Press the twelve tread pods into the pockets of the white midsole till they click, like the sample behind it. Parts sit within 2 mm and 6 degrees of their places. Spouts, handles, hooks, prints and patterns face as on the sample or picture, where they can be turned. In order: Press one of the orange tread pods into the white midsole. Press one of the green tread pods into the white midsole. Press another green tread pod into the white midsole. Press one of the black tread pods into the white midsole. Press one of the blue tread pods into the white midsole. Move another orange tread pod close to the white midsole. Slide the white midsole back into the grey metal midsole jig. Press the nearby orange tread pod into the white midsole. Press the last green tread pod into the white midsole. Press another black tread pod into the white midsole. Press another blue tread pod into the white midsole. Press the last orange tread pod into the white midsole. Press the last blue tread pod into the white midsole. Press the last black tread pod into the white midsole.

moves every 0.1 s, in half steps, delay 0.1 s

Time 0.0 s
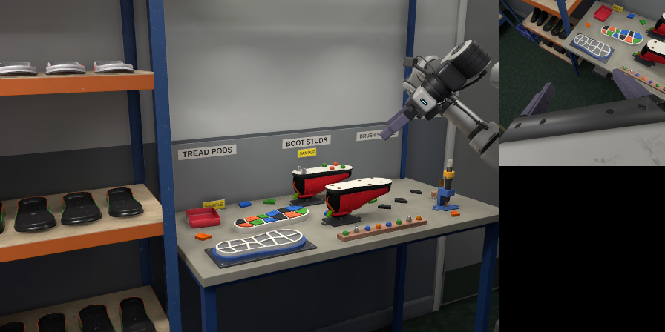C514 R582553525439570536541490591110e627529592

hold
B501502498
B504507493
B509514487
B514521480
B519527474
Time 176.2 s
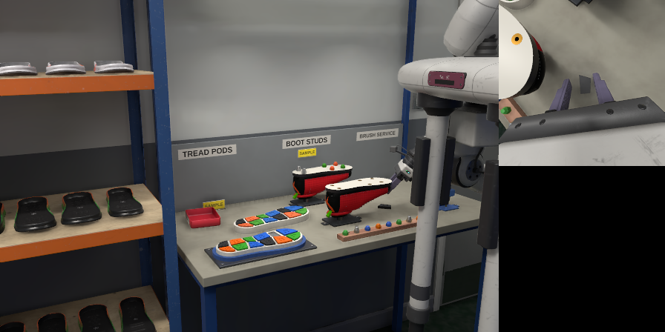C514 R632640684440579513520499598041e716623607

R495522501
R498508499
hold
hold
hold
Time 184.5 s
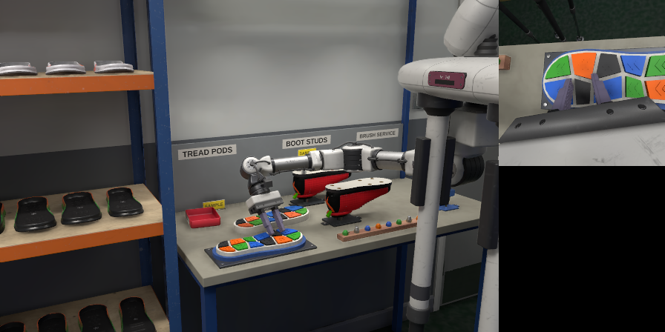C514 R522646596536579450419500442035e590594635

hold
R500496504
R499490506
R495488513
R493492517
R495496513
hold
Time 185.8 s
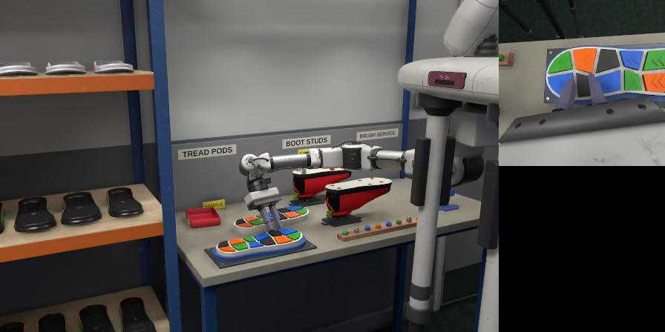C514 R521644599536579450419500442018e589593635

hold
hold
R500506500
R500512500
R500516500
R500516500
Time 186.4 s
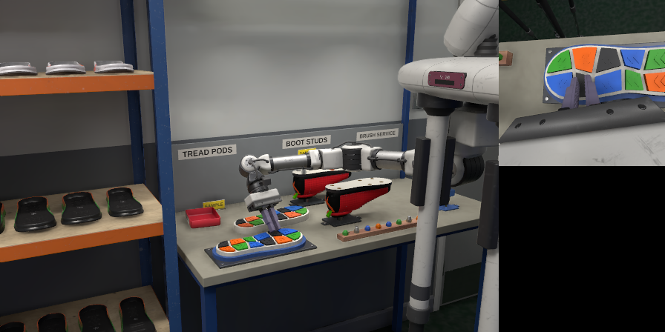C514 R521645599536579450419500442012e589594635

R500518500
R500526500
R500530500
R500534500
hold
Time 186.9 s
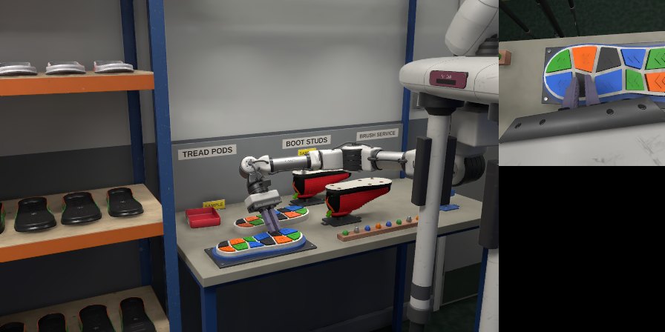C514 R521646599536578449419499442012e589594634

hold
R500518500
R500502500
R499488502
R501474503
R509452505502500501500
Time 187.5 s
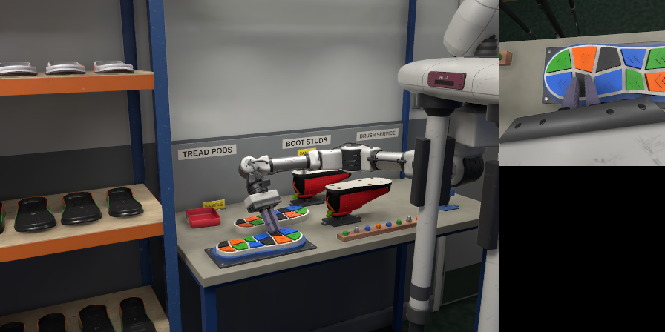C514 R521645599536578449419500442012e589594635

R519436507e518460517
R527418509
R533410508500500500540
R531420507500500500540e533438519
R527438504500500500540e524444514
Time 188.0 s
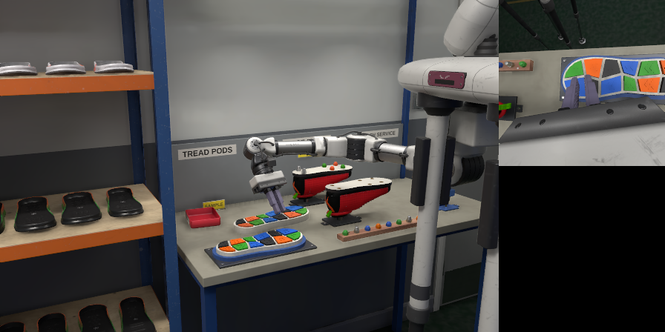C514 R526628601536579450419500442012e594584639

R519460504498500499540e517460507
R511478502498500499540e510476503
R504494500500500500540
R500498500500500500538
hold
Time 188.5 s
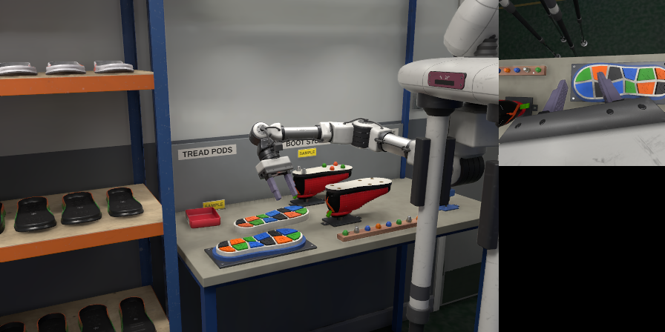C514 R531618601536579450419500442063e599575641

hold
hold
hold
hold
hold
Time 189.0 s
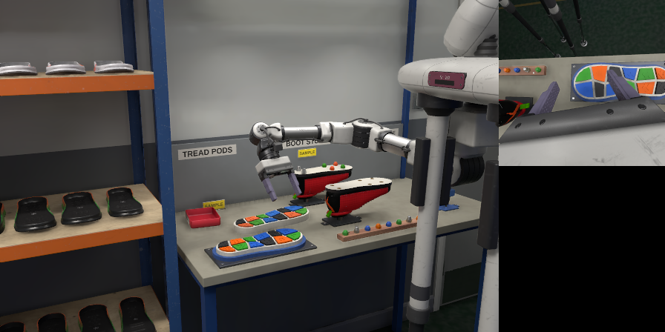C514 R530618602536579450419500442090e598575641

hold
hold
hold
hold
hold
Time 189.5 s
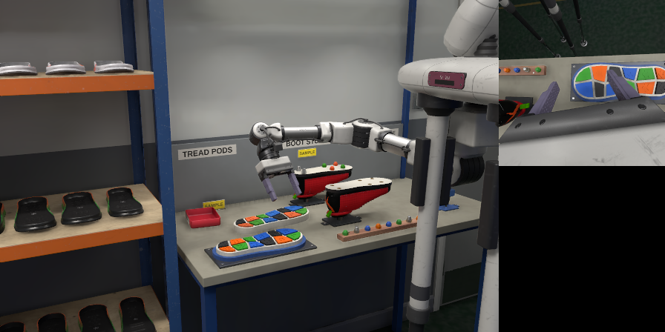C514 R530618602536579450419500442090e598575641

done
